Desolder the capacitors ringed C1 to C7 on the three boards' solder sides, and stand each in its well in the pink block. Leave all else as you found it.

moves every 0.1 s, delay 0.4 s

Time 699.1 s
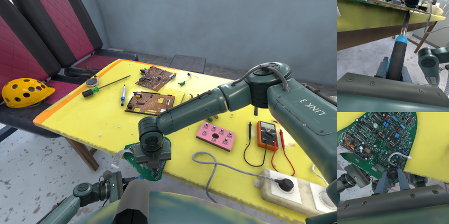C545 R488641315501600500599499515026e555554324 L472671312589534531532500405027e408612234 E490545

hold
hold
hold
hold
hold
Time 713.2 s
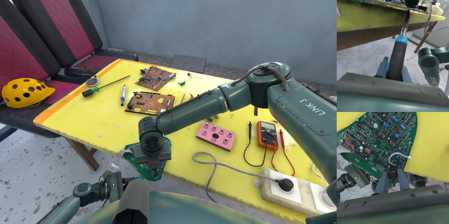C545 R488641315501600500599499515026e555554324 L472671312589534531532500405027e408612234 E490545

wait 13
L500500500
hold
L500501500
L500501500
hold
hold
hold
hold
hold
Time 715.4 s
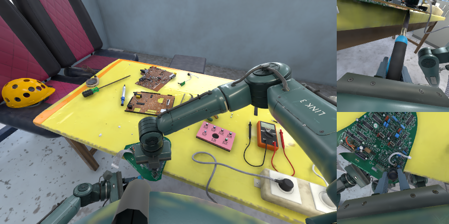C545 R488641315501600500599499515026e555554324 L472672312589534531532500405027e408612234 E490545

L500500500
hold
L499500500
R500496500 L494503498
R501490500 L486507496
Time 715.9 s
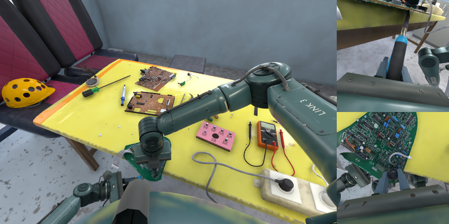C545 R488641315501600500599499515026e555554324 L472672312589534531532500405027e408612234 E490545

R503483501 L472511494
R507479504 L459512493
R518482511500498500500 L452512492500499500500
R530488517499497500500 L452510493e489492505
R540494522500497500500 L462506496e491493507
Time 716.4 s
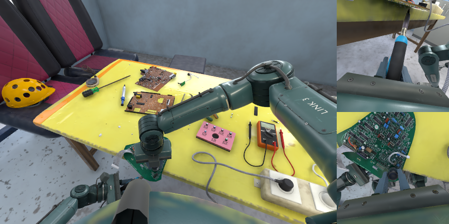C545 R489637315501600500599499515026e557552324 L466675311589534531533500405027e408612234 E490545

R545498525500497500500 L474504497e495495506
R547499526500496500500 L487502499
R548499527500496500500e542493486 L495501500500500501500
R548499527501496500500e538492485
R548499527501496500500e534493484
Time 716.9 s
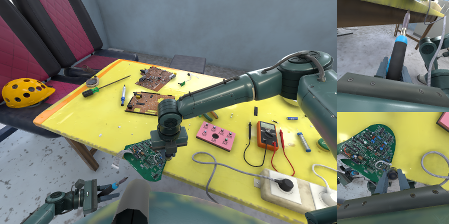C545 R503631323501600500598499519026e570547323 L446679307589533532534500406027e404610235 E490545

R548499527500496500500e532496483
R548499527500497500500e528496483
R546499526500497500500
R543499524501497500500
R533500518501497499500
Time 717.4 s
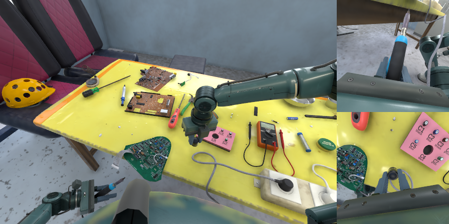C545 R531631339500600500596500527026e595543314 L443680307588534532534500406027e403609236 E490545

R522500512500498499500
R510499506
hold
R500500500
hold
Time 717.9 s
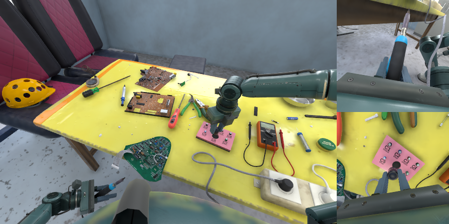C545 R551630350500600499595500532026e604543307 L443680307588534532534500406027e403609236 E490545

hold
hold
R500500499
hold
hold
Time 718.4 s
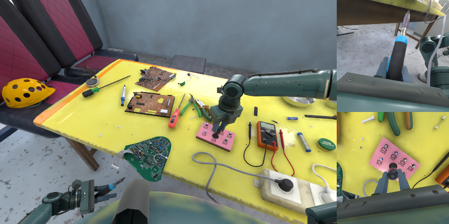C545 R552630350500600499595500532026e604543307 L443680307588534532534500406027e403609236 E490545

hold
hold
hold
hold
hold
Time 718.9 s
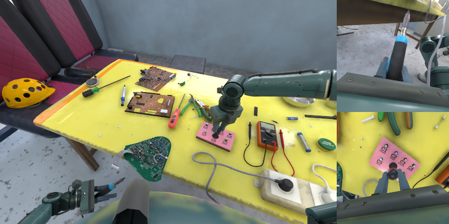C545 R552630350500600499595500532026e604543307 L443680307588534532534500406027e403609236 E490545

hold
R499503500
R499506500
R500510500
R500513501
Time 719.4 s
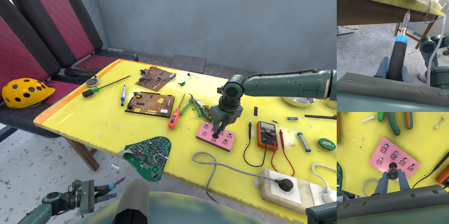C545 R552630350500600499595500532026e604543307 L443680307588534532534500406027e403609236 E490545

R500513501
R500510500
R500507500
R500504500
hold
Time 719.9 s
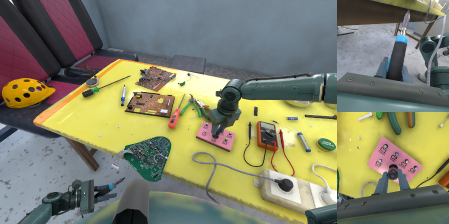C545 R552635350500600499595500532026e603545308 L443680307588534532534500406027e403609236 E490545

hold
hold
R500500500
R500501501
R501502501
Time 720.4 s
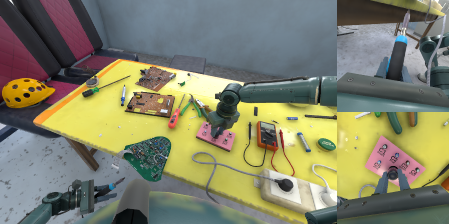C545 R552638350500600499595500532026e603547308 L443680307588534532534500406027e403609236 E490545

R500503500
R500503500
R500503500
R500503500
R500503500
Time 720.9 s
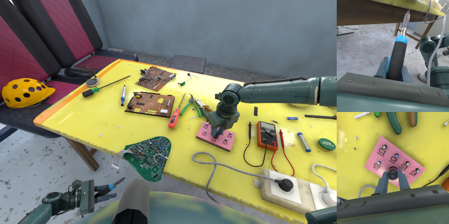C545 R552639350500600499595500532026e602547308 L443680307588534532534500406027e403609236 E490545

R500503500
R500503499
R500503500
R500500500 L500500500
hold
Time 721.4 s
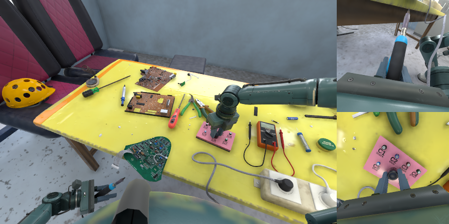C545 R552640350500600499595500532026e602548309 L443680307588534532534500406027e403609236 E490545

hold
hold
hold
hold
R500500500500500500510
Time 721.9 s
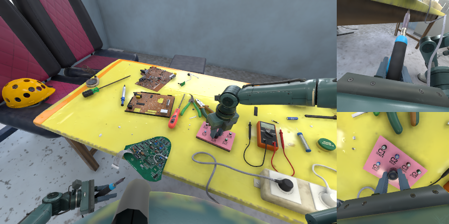C545 R552640350500600499595500532026e602548309 L444680307588534532534500406027e403609236 E490545

hold
hold
hold
R500498500
R500494499
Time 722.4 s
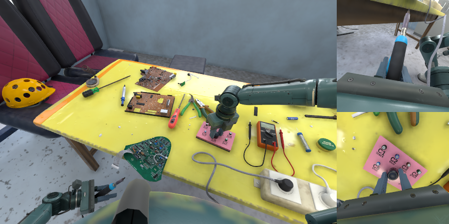C545 R552640350500600499595500532036e602548309 L444680307588534532534500406027e403609236 E490545

R500488499
R499479500
R494475500500498500480
R482479498500496500500
R470486496500494500500
